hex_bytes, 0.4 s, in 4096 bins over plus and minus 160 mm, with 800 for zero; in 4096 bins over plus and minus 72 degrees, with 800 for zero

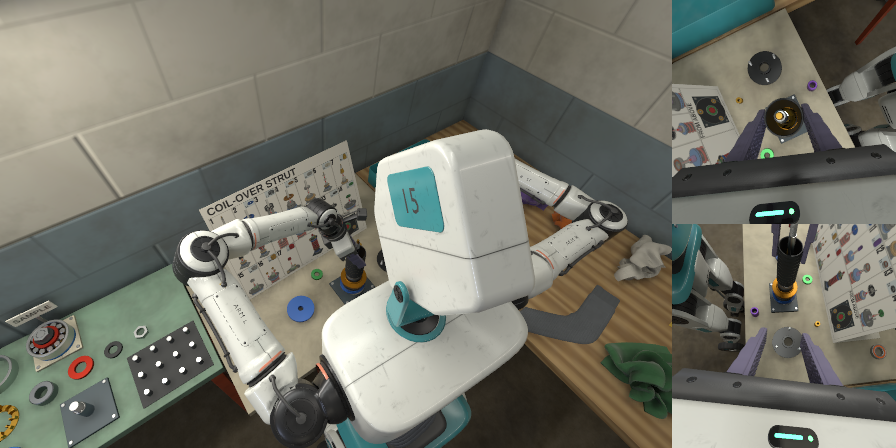R 279 824 641, -53 82 -22, -39 0 92, 56. L 81 872 548, 40 91 13, 31 0 -95, 58. Base. Camera 1856, 2 80 61, 100 -2 0

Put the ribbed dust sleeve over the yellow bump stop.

8008008008008008008F677080091E8008008009F8800800800
